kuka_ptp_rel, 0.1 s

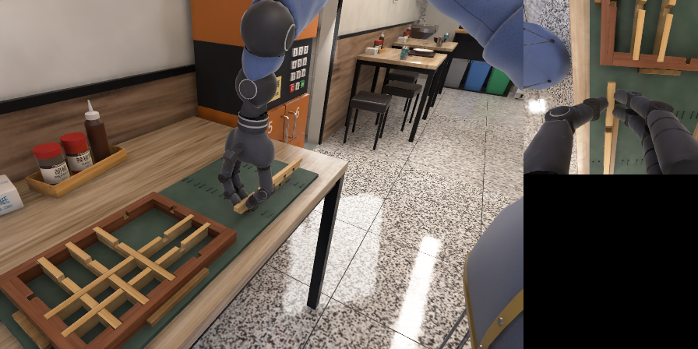R joints 124 32 -127 130 -60 7 -171, 607 -153 85, 8 -1 -100, 99 -15 8, 6, tips 0 -15 176, 15 13 178, -15 13 177. Torso joints 546. Base. Camera 344 367 489, 34 -79 -50, -91 -42 4

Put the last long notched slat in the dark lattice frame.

PTP_REL {A1 -0.05, A2 -1.00, A3 0.00, A4 -2.20, A5 0.17, A6 1.13, A7 3.83}
GRIP(0.0)
SET_torso({t1 -0.9})
